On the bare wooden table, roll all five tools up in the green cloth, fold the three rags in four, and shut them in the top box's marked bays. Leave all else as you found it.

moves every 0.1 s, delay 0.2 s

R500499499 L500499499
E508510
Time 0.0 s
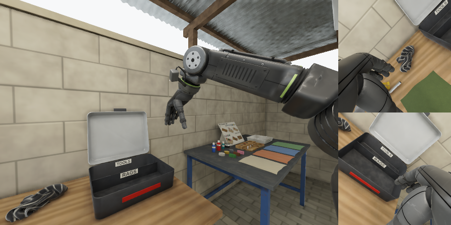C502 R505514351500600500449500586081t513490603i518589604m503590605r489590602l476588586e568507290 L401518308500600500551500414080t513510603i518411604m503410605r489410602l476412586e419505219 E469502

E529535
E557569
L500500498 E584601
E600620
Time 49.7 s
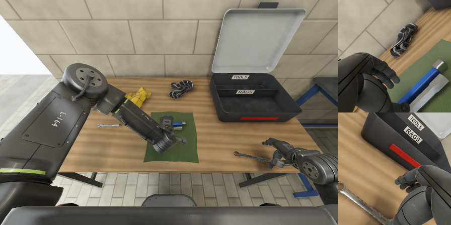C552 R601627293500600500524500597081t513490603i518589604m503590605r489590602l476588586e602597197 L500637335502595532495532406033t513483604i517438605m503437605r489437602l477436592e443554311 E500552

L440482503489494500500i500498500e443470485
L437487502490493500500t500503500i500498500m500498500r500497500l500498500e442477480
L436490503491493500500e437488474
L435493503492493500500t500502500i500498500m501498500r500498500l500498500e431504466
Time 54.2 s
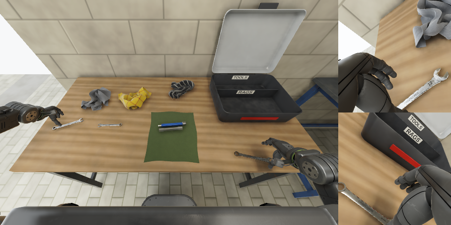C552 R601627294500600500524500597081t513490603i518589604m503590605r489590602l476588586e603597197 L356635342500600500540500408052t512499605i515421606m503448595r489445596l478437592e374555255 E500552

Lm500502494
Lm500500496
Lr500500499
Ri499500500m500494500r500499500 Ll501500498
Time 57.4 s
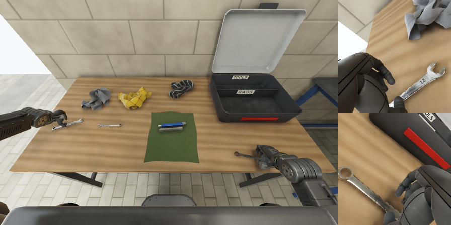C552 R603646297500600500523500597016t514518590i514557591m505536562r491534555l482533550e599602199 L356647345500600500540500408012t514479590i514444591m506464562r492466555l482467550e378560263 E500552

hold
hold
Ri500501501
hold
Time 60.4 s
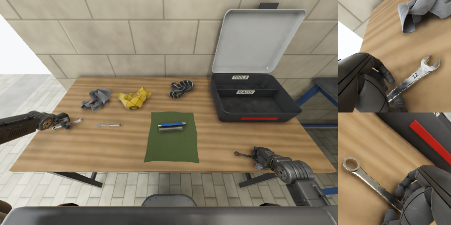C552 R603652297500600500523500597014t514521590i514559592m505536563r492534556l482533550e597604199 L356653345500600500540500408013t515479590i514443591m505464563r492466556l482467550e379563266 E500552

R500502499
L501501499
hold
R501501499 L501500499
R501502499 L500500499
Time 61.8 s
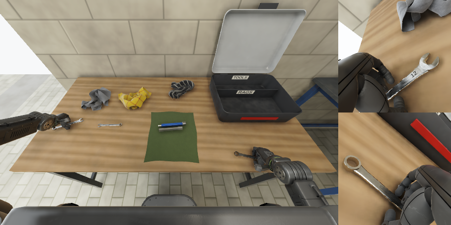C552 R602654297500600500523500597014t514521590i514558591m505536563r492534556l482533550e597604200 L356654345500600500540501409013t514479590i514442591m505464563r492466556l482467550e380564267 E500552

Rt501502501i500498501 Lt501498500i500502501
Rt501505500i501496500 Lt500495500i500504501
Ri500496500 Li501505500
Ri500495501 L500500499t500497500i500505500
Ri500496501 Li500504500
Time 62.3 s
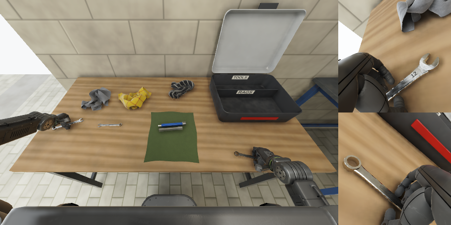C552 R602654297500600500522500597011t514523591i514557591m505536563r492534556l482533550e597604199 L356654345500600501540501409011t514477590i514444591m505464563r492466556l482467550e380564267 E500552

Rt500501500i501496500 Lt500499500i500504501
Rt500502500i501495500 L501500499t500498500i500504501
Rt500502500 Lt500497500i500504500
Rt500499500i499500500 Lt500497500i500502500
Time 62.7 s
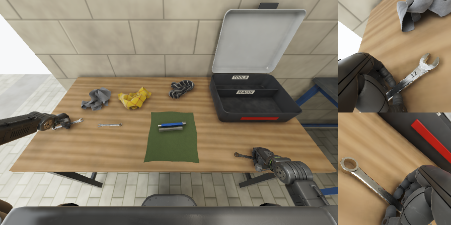C552 R602654297500600500522500597006t515526590i515552591m505536562r492534556l482533550e597604199 L356654345500600500540500408005t514474590i515449591m505464563r492466556l482467550e380564267 E500552

Rt500501499i500499499m500500499r500500499l501500499 Lt500500499i500501499m500500499r500500499
Rt500504498i500496498m500500498r500500497l501500498 Lt501497498i501504498m500500498r500500498l500500498
Rt500506498i501494498m500500497 L500500499t501495497i501506497m500500497r500500497
Ri501495498l501500498 Li501505498m500500497l501500498
Rt501506498i501494498m500500497r500500498l500500498 Lt500497499i500503499m500500497r500500498l501500498
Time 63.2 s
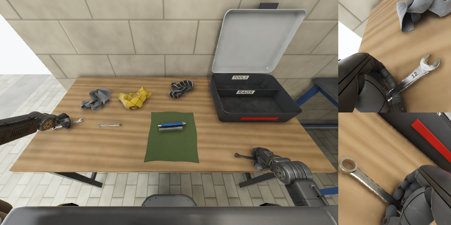C552 R602654297500600500522500597003t515527590i515550591m505536561r492534554l482533549e597604199 L356654345500600500540500408002t515472590i516452591m505464561r492466554l482467549e380564267 E500552

Rr500500498 L500500499m500500497r500500498
Rm500500497r500500498l500500498 Lr500500498l500500498
Rr500500498 Lm500500498r500499498
Rm500500497r500500498l501501498
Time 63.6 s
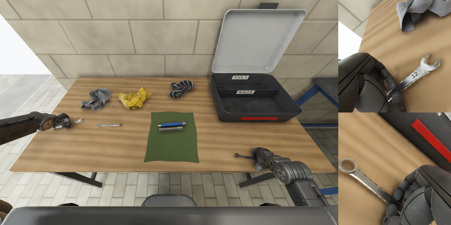C552 R602654297500600500522500597002t515528590i515549591m505536557r492534552l482533547e597604199 L356654345500600500540500408002t515472589i515452591m505463557r492466551l483467546e380564267 E500552

hold
Rm500500498r500500498l500500498
hold
Rm500501499r500501498l500501499
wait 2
R500498499 L500497499
R500494499 L500493499
R500491499 L500489499
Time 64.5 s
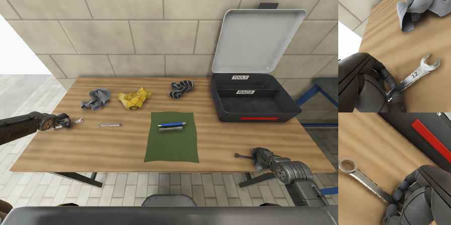C552 R602654297500600500522500597003t515528590i515549591m505537553r492535548l482535543e597604199 L356654345500600500540500408002t515472589i515452591m505463556r492466550l482467546e380564267 E500552

R501488499t500503499i500497499r500501500 L501487499t501496499i501504498l500499500
R501488499m500500501r500501501l500500501 L501487499
R501487500t500504498i501496498 L501487499t501494498i501505498m500499499r499499499l500499499
R501488500 L501487499t501493497i501505498r499499498
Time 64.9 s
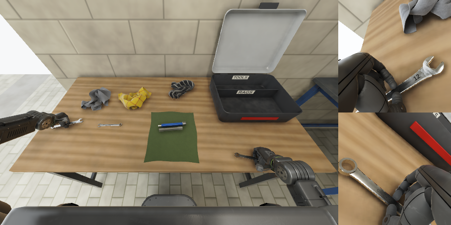C552 R602651296500600500522500597003t515528590i515549591m505537553r492535548l482535543e598603199 L355651344500600500540500408001t514472590i516453591m505463556r492466550l482467546e379562265 E500552

R501488500i501495498m500500502r500500501l500499501 L501488499i501505498m500499498l500499498
L501491500t501492496r500499498
R500495499 L501494499m500500498
Li500505499l500500499
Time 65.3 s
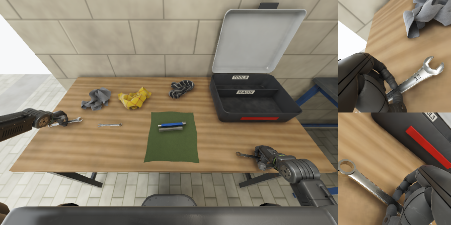C552 R602648297500600500522500597003t515528590i516549591m505537555r492535549l482534545e599602199 L356647345500600500540500408001t515472591i516454590m505462555r491465549l482465544e378561263 E500552

hold
L500499499
hold
hold
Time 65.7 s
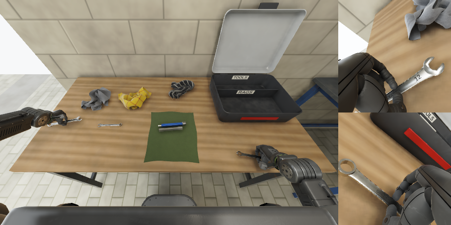C552 R602646297500600500522500597003t515527590i515549592m505537556r492535550l482534545e599602199 L356646345500600500540500408001t514472591i516454591m505462553r492464547l482465543e377560263 E500552

R496495500 L506497498
R490489501 L511494497500501500500
R481484503500499500500 L519491495500502500500
R474482506500498500500 L525489494500503500500
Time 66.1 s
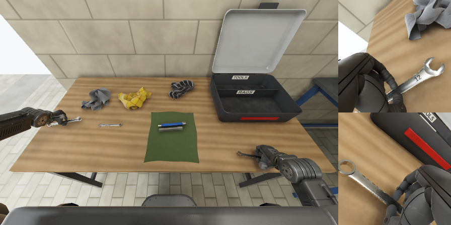C552 R602646297500600500522500597003t515527590i515549592m505537556r492535550l482534545e599602199 L356646345500600500540500408001t514472591i516454591m505462553r492464547l482465543e377560263 E500552

R468485508500497500500 L529490493500503500500
R465489510500497501500 L530493493500503500500
R463492512500497501500 L530496492500503500500
R462494513500497501500 L530497491500504499500
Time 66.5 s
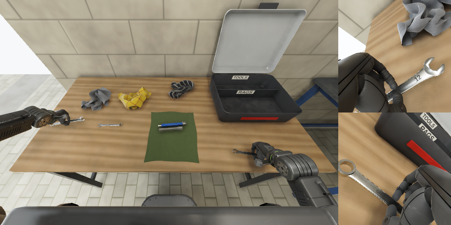C552 R595641299500600500521500598003t515527590i515549592m505537556r492535550l482534545e599604201 L363644343500600500538500407001t514472591i516454591m505462553r492464547l482465543e376558259 E500552

R461495514501497500500 L529497490500504499500
R461496515501497500500 L529497490500504499500
R460496516501497500500 L529497490500504500500
R460496517500497501500 L529498490
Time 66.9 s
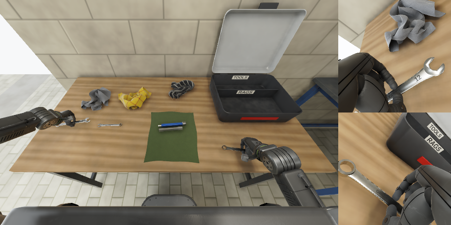C552 R582639303500600500517500598003t515527590i515549592m505537556r492535550l482534545e597609208 L372643341500600500534500406001t514472591i516454591m505462553r492464547l482465543e375558256 E500552

R459496518500497501500e493515535 L528499490500503500500
R459496519500497501500e518498545 L528499490500503500500
R458497519500496501500e545475560 L528498491500504500500
R459498518500496501500e561454577 L529498492
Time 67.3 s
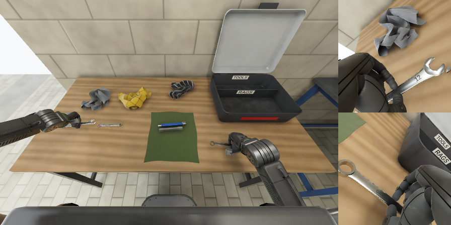C552 R569638308500600500514500599003t515527590i515549592m505537556r492535550l482534545e593615218 L381642338500600500531500405001t514472591i516454591m505462553r492464547l482465543e374558254 E500552

R461499516500497501500e557441588 L529498493500503499500
R465500515500498500500e542437592 L528498493500503499500t502491494i501504499r500500499
R467501515499499500500e523440590 L527498492
R468501516499499500500e506446584 L527498492500503500500
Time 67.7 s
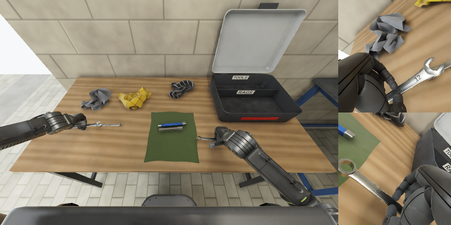C552 R554637315500600501510499600003t515527590i515549592m505537556r492535550l482534545e608605240 L390642335500600500528500404001t514472591i516454591m505462553r492464547l482465543e374558253 E500552

R467500517499499501500e492454576 L526498492
R466499519500498500500e482463566 L526498493500502500500
R464499520500498500500e474474557 L526498493500502500500
R463499520500497500500e470481549 L526498493
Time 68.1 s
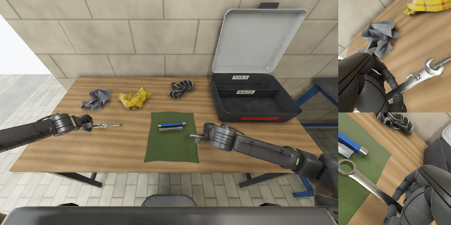C552 R542638320500600500508500600003t515527590i515549592m505537556r492535550l482534545e612589268 L399641333500600500525500403001t515472591i516454592m505462553r492464547l482465543e374558253 E500552

R462500520e467488542 L526498493500502500500
R462500520500497500500e466493536 L526498494500502499500
R462500519e465495532 L527498495500503499500e504500512
R462500518500497501500e464491531 L529498495
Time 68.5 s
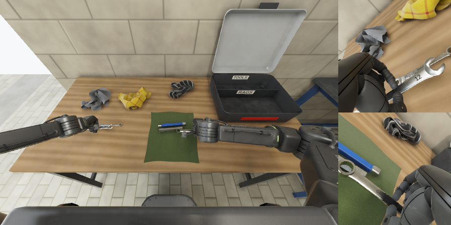C552 R531638327500600500506500600003t515527590i515549592m505537556r492535550l482534545e603582285 L407641331500600500523500403001t515472591i516454592m505462553r492464547l482465543e375559255 E500552

R462500517e463485531 L530498496500503500500
R463501516500498501500e463481530 L531498497500503500500
R465505515500498500500e460481528 L533498498500503500500
R467509513e460481525 L534499498500504500500
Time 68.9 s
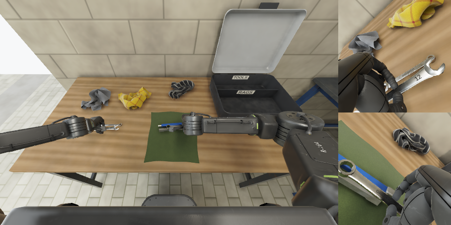C552 R518639333500600500503500600003t515527590i515549592m505537556r492535550l482534545e591579295 L416641330500600500520500402001t515472591i516454592m505462553r492464547l482465543e376559258 E500552

R473512510e466488518 L531499498500504500500
R480512507 L526499499
R488508504 L517499499500502500500
R495504501
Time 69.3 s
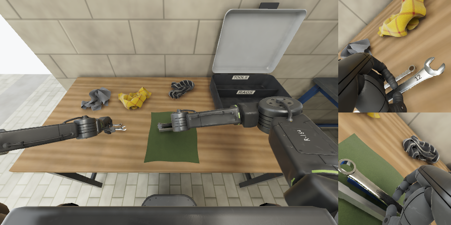C552 R507642337500600500501500600003t515527590i515549592m505537556r492535550l482534545e579573303 L426641330500600500516500401001t515472591i516454592m505462553r492464547l482465543e378560264 E500552

hold
hold
hold
R500500499500499500500t501505499
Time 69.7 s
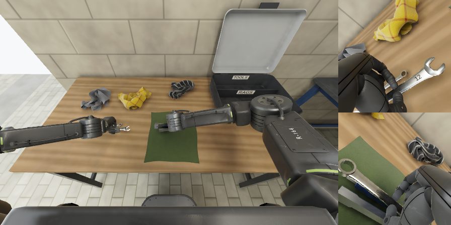C552 R504644339500600500501500600003t515527590i515549592m505537556r492535550l482534545e575574304 L430641330500600500515500401001t515472591i516454592m505462553r492464547l482465543e379561266 E500552

R500502499500497500500
R500504499500495501500
R501505499
R501506499501496500500
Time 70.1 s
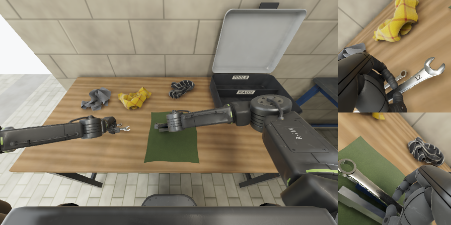C552 R504644339500600500500500600003t515527591i515548592m505537556r492535550l482534545e575574304 L430641330500600500515500401001t515472591i516454592m505462553r492464547l482465543e379561266 E500552

R501507499
R501507499500499500500
R501507499t501506497i501495497m500500499r500500499l500501499
R501507499
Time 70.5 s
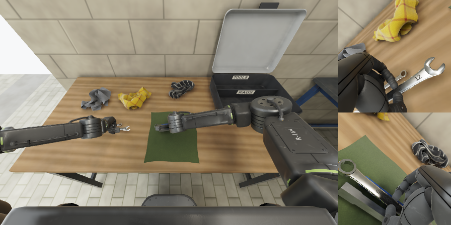C552 R504646339500600500496500600003t515527591i516548592m505537556r492535550l482534545e575575304 L430641330500600500515500401001t515472591i516454592m505462553r492464547l482465543e379561266 E500552

R501507499
R501507499
R501499499t500504498i500497499
hold
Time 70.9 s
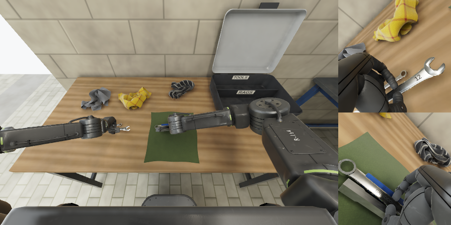C552 R504649339500600500495500600002t515528591i516548591m505537555r492535549l482535544e575576303 L430641330500600500515500401001t515472591i516454592m505462553r492464547l482465543e379561266 E500552

hold
Rm500500501r500500501l501499501
hold
hold
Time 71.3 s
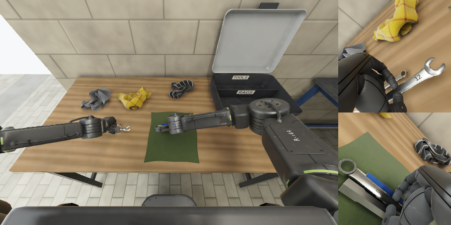C552 R504649339500600500495500600003t515527591i515548591m505537555r492535549l482535544e575576303 L430641330500600500515500401001t515472591i516454592m505462553r492464547l482465543e380561266 E500552

hold
hold
hold
Rt500502499i500499499
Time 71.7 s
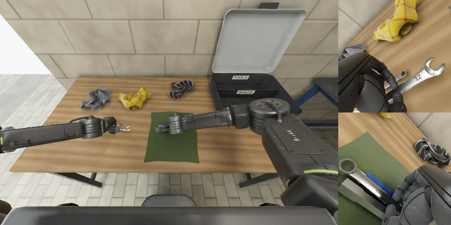C552 R504649339500600500496500600003t515527591i515548591m505537556r492535550l482534545e575576303 L430641330500600500515500401001t515472591i516454592m505462553r492464547l482465543e379561266 E500552

Rt500499500i500501500
R501498498
Rt500498500i500502500
R501498499t500496500i499504500m500500501r500500501l500500501
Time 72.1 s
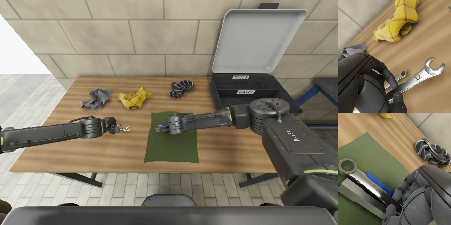C552 R504649339500600500495500600003t515527591i515549591m505537556r492535550l482534545e575576303 L430641330500600500515500401001t515472591i516454592m505462553r492464547l482465543e379561266 E500552

Rt499495500i499507500m500500502l500499503
Rm500500505r499500503
Rl500499503
Rm500500504
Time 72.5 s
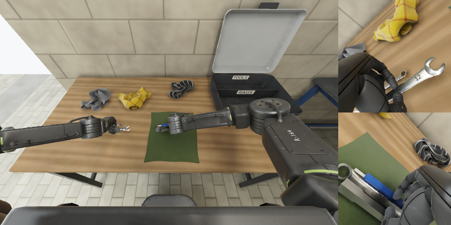C552 R504648339500600500496500600009t515523591i515553591m505537557r492535551l482533546e575576303 L430641330500600500515500401001t515472591i516454592m505462553r492464547l482465543e379561266 E500552

Rr500500502
Rl500500501
hold
Rr500499501
hold
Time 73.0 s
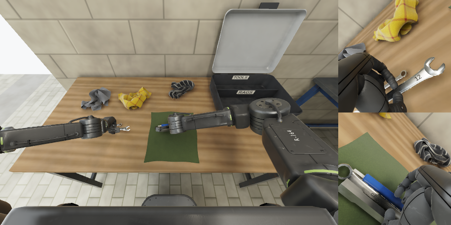C552 R504648339500600500495500600013t514522591i514557591m505537562r491535555l482532550e575576303 L430641330500600500515500401001t515472591i516454592m505462553r492464547l482465543e379561266 E500552

hold
R502491498i500501500r500499501
R503482498t500498499i500503500
R508472498
R514468497t500498500
R523468495e524478497
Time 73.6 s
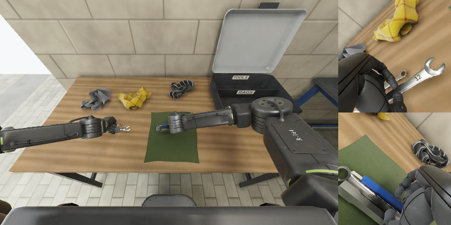C552 R504645338500600500495500600015t514521590i514559591m505537562r491533556l482532550e576575303 L430641330500600500515500401001t515472591i516454592m505462553r492464547l482465543e379561266 E500552

R532472493t500499500i500501500
R541475491
R548478490t500499500
R552481489e548481475
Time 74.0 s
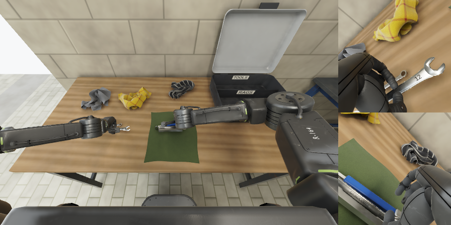C552 R511636337499600500496500600017t514519590i514560591m505537562r491533556l482532550e583569302 L430641330500600500515500401001t515472591i516454592m505462553r492464547l482465543e380561266 E500552

R554482488e547481471
R553484488
R551485488
R549486488500499500500
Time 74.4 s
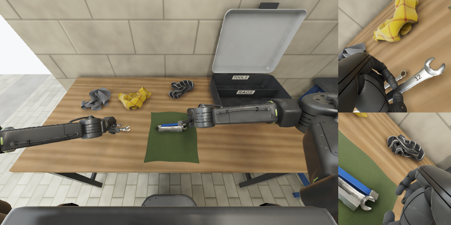C552 R528629334499600500495500600018t514518590i514560591m505537562r491533556l482532550e598563295 L430641330500600500515500401001t515472591i516454592m505462553r492464547l482465543e379561266 E500552

R549487488
R549488488500498499500
R547490489500498499500e532486457
R540492490
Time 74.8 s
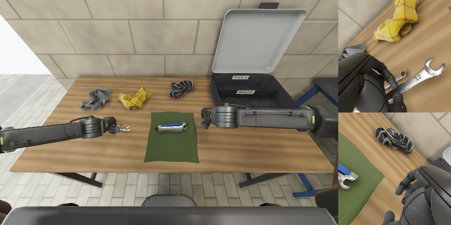C552 R544625331499600500495500600018t514518590i514560591m505537562r491533556l482532550e612559283 L430641330500600500515500401001t515472591i516454592m505462553r492464547l482465543e379561266 E500552

R531494492500499500500
R519496495500499500500
hold
hold
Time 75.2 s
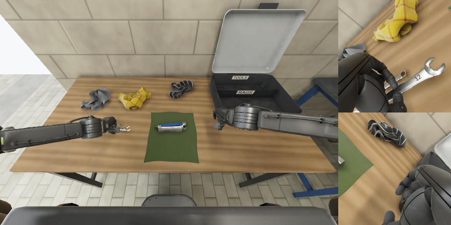C552 R556623328500600500493500600018t514518590i514560591m505537562r491533556l482532550e621556270 L430641330500600500515500401001t515472591i516454592m505462553r492464547l482465543e379561267 E500552

hold
hold
L507498500
L515497501
L526496502
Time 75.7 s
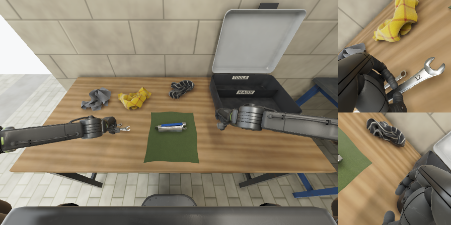C552 R557622328500600500492500600018t514518590i514560591m505537562r491533556l482532550e622555268 L430641330500600500515500401001t515472591i516454592m505462553r492464547l482465543e379561267 E500552

L534495503
L540494504
L542494505
L543495504e525506533
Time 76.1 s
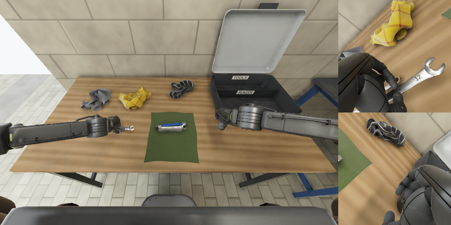C552 R557622328500600500492500600018t514518590i514560591m505537562r491533556l482532550e622555268 L436640331500600500515500401001t515472591i516454592m505462553r492464547l482465543e382563271 E500552

L543496504
L543497504
L543497504
L544498504
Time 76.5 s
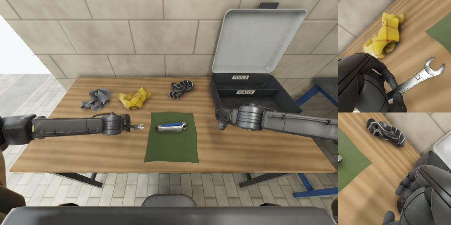C552 R557622328500600500492500600018t514518590i514560591m505537562r491533556l482532550e622555268 L450639332500600500515500401001t515472591i516454592m505462553r492464547l482465543e389565281 E500552

L544499504e534508528
L545499504e536504528
L545499503e541496530
L545499503e545489531
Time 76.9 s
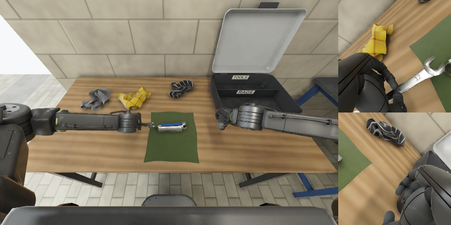C552 R557622328500600500492500600018t514518590i514560591m505537562r491533556l482532550e622555267 L464638334500600500515500401001t515472591i516454592m505462553r492464547l482465543e399567290 E500552

L545499503e549482531
L545499503e550480528
L544499504e552477525
L542499504e554478521
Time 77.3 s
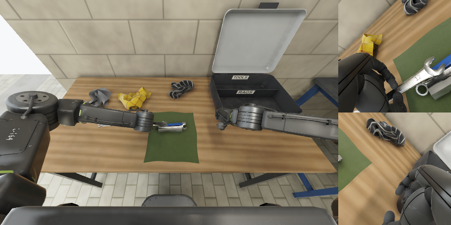C552 R557622328500600500492500600018t514518590i514560591m505537562r491533556l482532550e622555267 L478638336500600500515500401001t515472591i516454592m505462553r492464547l482465543e412565300 E500552

L540500504e550483516
L538502503e544493511
L535505502
L529509502
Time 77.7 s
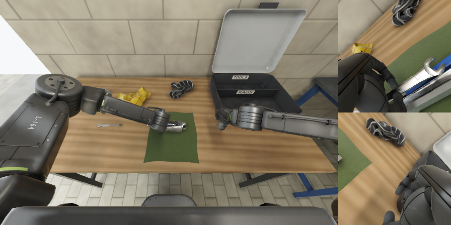C552 R557622328500600500492500600018t514518590i514560591m505537562r491533556l482532550e622555267 L492639337500600500515500401001t515472591i516454592m505462553r492464547l482465543e429559308 E500552

L521511501
L512509501
hold
hold
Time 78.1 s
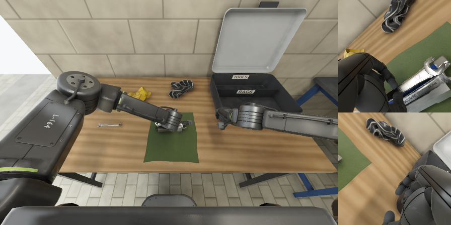C552 R557622328500600500492500600018t514518590i514560591m505537562r491533556l482532550e622555267 L502641338500600499515499401001t515472591i516454592m505462553r492464547l482465543e439560309 E500552

hold
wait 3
L497499499
hold
hold
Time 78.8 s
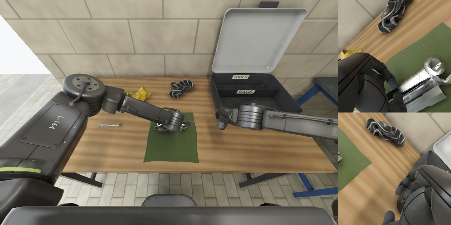C552 R557622328500600500492500600018t514518590i514560591m505537562r491533556l482532550e622555267 L504642338500600500515500401001t515472591i516454592m505462553r492464547l482465543e441561309 E500552

hold
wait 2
L501501499501499500500
L502503499
L503505499501498500500
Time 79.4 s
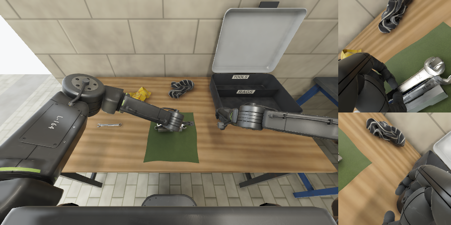C552 R557622328500600500492500600018t514518590i514560591m505537562r491533556l482532550e622555267 L504642338500600500515500401001t515472591i516454592m505462553r492464547l482465543e441561309 E500552

L502506499
L501506499
L500507499
L500507499
